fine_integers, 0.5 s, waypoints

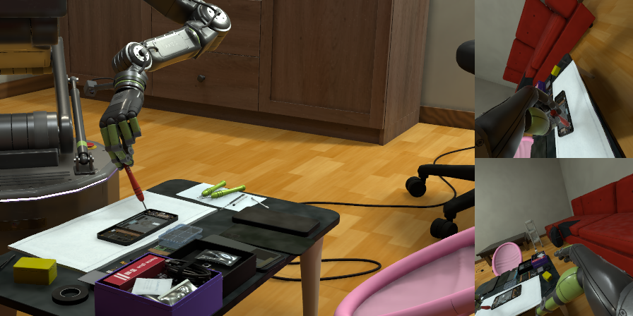R 579 -169 519, 6 86 -50, 97 6 22, 96, tips 15 -12 123, 21 106 124, 4 106 125, -13 107 122, -28 104 102. L 477 226 373, 33 21 -92, -80 58 -15, 0, tips 14 -42 124, 25 -57 127, 6 -50 124, -11 -43 56, -22 -42 51. Camera 1878 70 796, -93 25 -28, 26 97 2
57929,-16878,51929,-14692,-17814,-10844,9600,1494,-1201,12307,2112,10564,12424,395,10632,12533,-1255,10667,12163,-2815,10435,10223,47657,22594,37333,-12784,24234,478,0,1393,-4232,12373,2496,-5735,12658,630,-5039,12363,-1059,-4341,5584,-2208,-4180,5108

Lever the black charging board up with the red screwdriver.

57934,-16879,51922,-14693,-17816,-10847,9600,1492,-1200,12307,2112,10562,12425,393,10631,12533,-1256,10666,12164,-2816,10434,10224,46333,21634,35929,-11451,22785,1102,0,1493,-4832,12174,2265,-4903,12417,630,-4940,12364,-1079,-4359,5552,-2162,-4180,5114
